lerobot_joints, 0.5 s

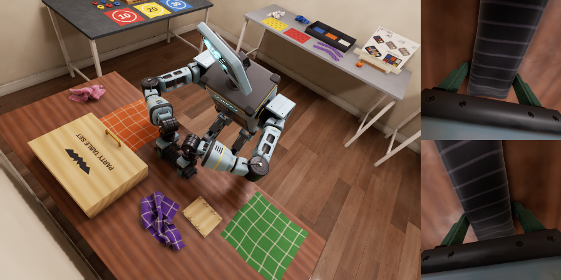R joints 117 22 -80 92 82 -98 -19, 538 -74 12, 0 -1 -100, 100 -2 0, 84. L joints 117 21 -80 91 82 -97 -22, 542 70 13, 0 0 -100, -100 2 0, 84. Torso joints 273. Base. Camera 1048 412 1005, -58 -29 -76, -63 75 19
{"right_j1.pos": 116.6, "right_j2.pos": 21.7, "right_j3.pos": -79.8, "right_j4.pos": 92.3, "right_j5.pos": 82.1, "right_j6.pos": -97.6, "right_j7.pos": -19.3, "right_grip.pos": 76, "left_j1.pos": 116.5, "left_j2.pos": 21.1, "left_j3.pos": -79.6, "left_j4.pos": 91.3, "left_j5.pos": 81.9, "left_j6.pos": -97.3, "left_j7.pos": -22.1, "left_grip.pos": 76, "t1.pos": 273.3, "forward.pos": 0.0, "left.pos": 0.0, "turn_left.pos": 0.0}

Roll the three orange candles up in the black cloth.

{"right_j1.pos": 116.6, "right_j2.pos": 21.8, "right_j3.pos": -79.8, "right_j4.pos": 92.3, "right_j5.pos": 82.0, "right_j6.pos": -97.6, "right_j7.pos": -19.2, "right_grip.pos": 70, "left_j1.pos": 116.5, "left_j2.pos": 21.1, "left_j3.pos": -79.5, "left_j4.pos": 91.3, "left_j5.pos": 81.9, "left_j6.pos": -97.4, "left_j7.pos": -22.1, "left_grip.pos": 70, "t1.pos": 273.3, "forward.pos": 0.0, "left.pos": 0.0, "turn_left.pos": 0.0}
